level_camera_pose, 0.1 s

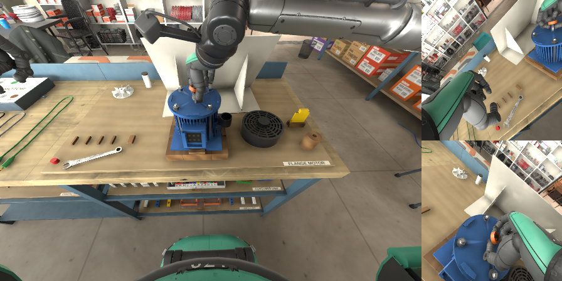R -42 228 334, -11 99 -2, -28 -1 96, 5, tips 18 31 105, 19 59 106, 6 44 69, -10 41 63, -21 40 57. L -339 136 221, 0 100 -1, -14 -1 -99, 11, tips 18 -29 107, 17 -66 108, 7 -43 74, -10 -41 66, -21 -39 59. Base. Head -2 43. Camera 409, 0 78 62, 100 0 0
R490557334489599498472499596005t500500500i500500500m500500500r500500500l500500500 L415534305500600499486499401011t500500500i500500500m500500500r500500500l500500500 B500500500 E500500

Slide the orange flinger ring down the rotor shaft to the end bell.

R489560333490599497472500596000t500503499i500499500m500500503r500500501l500500501
